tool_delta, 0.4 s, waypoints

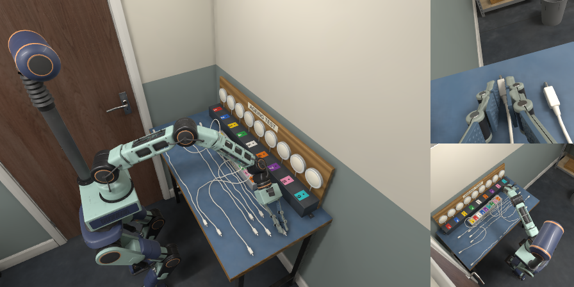R 246 1002 579, 35 65 -68, -89 0 -46, 11. Base. Camera 1024, -3 66 75, 100 4 0

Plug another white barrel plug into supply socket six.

R506498495501495503489 B500500500
